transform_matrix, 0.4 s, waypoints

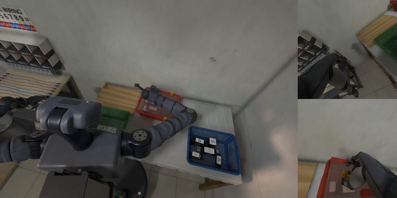R 585 -288 876, 29 10 -95, 77 -62 17, 25, tips 17 19 124, 17 74 125, 7 44 69, -10 41 60, -22 40 54. L 360 411 992, 0 0 -100, -98 20 0, 96, tips 15 12 123, 21 -106 124, 4 -106 125, -13 -107 122, -28 -104 102. Base. Camera -150 -250 1780, 60 -2 -80, -1 -100 2
right matrix: 0.570 0.768 0.292 0.585 0.782 -0.616 0.095 -0.288 0.253 0.174 -0.952 0.876; gripper: 0.025; thumb: 0.017 0.019 0.124; index: 0.017 0.074 0.125; middle: 0.007 0.044 0.069; ring: -0.010 0.041 0.060; little: -0.022 0.040 0.054
left matrix: -0.203 -0.979 0.000 0.360 -0.979 0.203 -0.003 0.411 0.003 -0.001 -1.000 0.992; gripper: 0.096; thumb: 0.015 0.012 0.123; index: 0.021 -0.106 0.124; middle: 0.004 -0.106 0.125; ring: -0.013 -0.107 0.122; little: -0.028 -0.104 0.102
base: 0.000 0.000 0.000

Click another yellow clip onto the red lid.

right matrix: 0.449 0.854 0.264 0.586 0.864 -0.490 0.115 -0.290 0.227 0.176 -0.958 0.908; gripper: 0.027; thumb: 0.016 0.017 0.124; index: 0.016 0.076 0.125; middle: 0.007 0.043 0.074; ring: -0.010 0.040 0.066; little: -0.021 0.039 0.059
left matrix: -0.196 -0.981 -0.001 0.360 -0.981 0.196 -0.004 0.411 0.004 0.000 -1.000 0.992
